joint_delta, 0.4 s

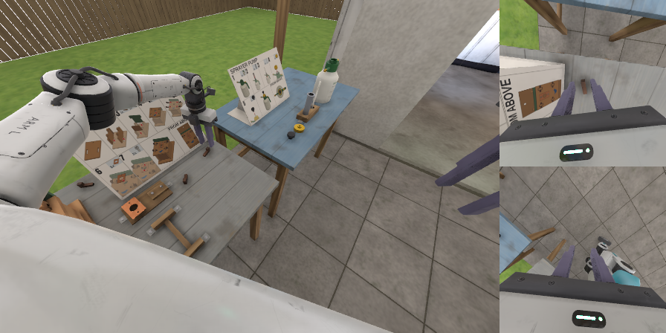R joints 131 59 -108 116 -63 97 127, 369 -264 328, 0 0 -100, -95 -32 0, 40. L joints 86 32 -113 44 -73 71 2, 605 364 52, 0 0 -100, -12 -99 0, 38. Torso joints 383. Base. Head 17 52. Camera 142 22 565, 59 18 -78, 29 -96 0

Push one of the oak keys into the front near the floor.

L460476503455500477484500 B500500500 E500500
